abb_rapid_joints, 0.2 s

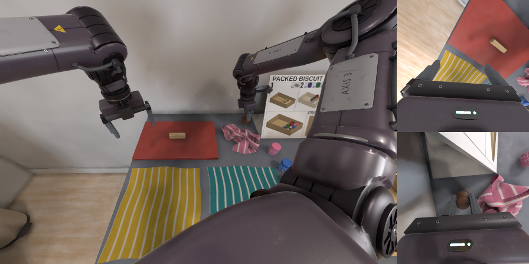R joints -40 135 6 87 -62 26 -128, 453 -534 66, -13 -22 -97, -87 48 0, 29. L joints 126 3 -114 77 -78 40 160, 512 -10 198, 0 0 -100, 0 -100 0, 110. Torso joints 626. Base. Head -30 48. Camera 125 -43 535, 58 -33 -75, -50 -87 0
T_ROB_R: MoveAbsJ [-40.4,135.0,6.4,86.6,-61.8,26.1,-128.2], vmax, fine, tool0;
T_ROB_R: g_MoveTo 28.8;
T_ROB_L: MoveAbsJ [126.3,2.7,-114.0,76.6,-78.1,40.0,160.3], vmax, fine, tool0;
T_ROB_L: g_MoveTo 110.0;
Set_torso [626.1];
Set_base [0.0,0.0,0.0];
Set_head [-29.9,48.0];

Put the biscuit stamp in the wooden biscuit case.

T_ROB_R: MoveAbsJ [-33.1,135.3,5.9,89.9,-67.3,27.8,-129.2], vmax, fine, tool0;
T_ROB_R: g_MoveTo 26.4;
T_ROB_L: MoveAbsJ [126.3,2.7,-113.9,76.7,-78.0,39.9,160.4], vmax, fine, tool0;
Set_base [-0.2,0.0,0.0];
Set_head [-29.8,48.0];
